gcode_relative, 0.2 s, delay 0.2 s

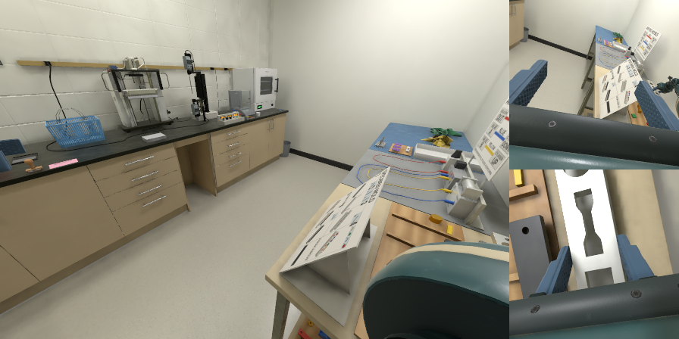R 8 -807 75, 18 -50 -85, -94 -34 1, 56. L 412 139 460, 34 -94 -7, -93 -35 13, 110. Base. Camera 110 -43 541, 78 -40 -49, -46 -89 0

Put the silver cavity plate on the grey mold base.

T1 G91 G1 X-0.3 Y-0.6 Z-4.8 A0.0 B0.0 C0.0 S45.8
